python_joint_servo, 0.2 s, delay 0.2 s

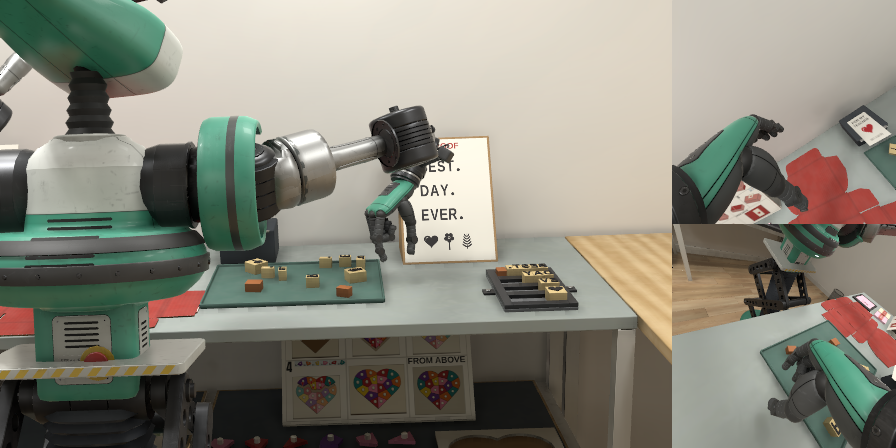R joints 116 59 -122 58 130 -108 -121, 458 -455 74, -16 -13 -98, -53 85 -2, 31, tips 15 14 124, 15 79 126, 7 43 74, -10 41 66, -21 39 59. L joints 115 15 -55 73 58 -108 46, 587 51 401, 0 0 -100, -100 0 0, 96, tips 15 12 123, 21 -106 124, 4 -106 125, -13 -107 122, -28 -104 102. Torso joints 184. Base. Camera -1196 -367 551, 97 2 -25, 1 -100 -4
right.servo_j([2.023, 1.028, -2.121, 1.021, 2.261, -1.877, -2.114])
right.gripper.move(0.031)
right.move_thumb(0.015, 0.014, 0.124)
right.move_index(0.015, 0.079, 0.126)
right.move_middle(0.007, 0.043, 0.074)
right.move_ring(-0.010, 0.041, 0.066)
right.move_little(-0.021, 0.039, 0.059)
left.servo_j([2.009, 0.264, -0.954, 1.272, 1.020, -1.886, 0.795])
left.gripper.move(0.096)
left.move_thumb(0.015, 0.012, 0.123)
left.move_index(0.021, -0.106, 0.124)
left.move_middle(0.004, -0.106, 0.125)
left.move_ring(-0.013, -0.107, 0.122)
left.move_little(-0.028, -0.104, 0.102)
torso.move(0.184)
base.move(0.000, 0.000, 0.000)

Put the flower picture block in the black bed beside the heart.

right.servo_j([2.014, 0.769, -2.140, 1.095, 2.122, -1.948, -2.364])
right.move_index(0.015, 0.078, 0.126)
right.move_ring(-0.010, 0.041, 0.065)
right.move_little(-0.022, 0.039, 0.058)
left.servo_j([2.008, 0.265, -0.954, 1.274, 1.020, -1.886, 0.796])
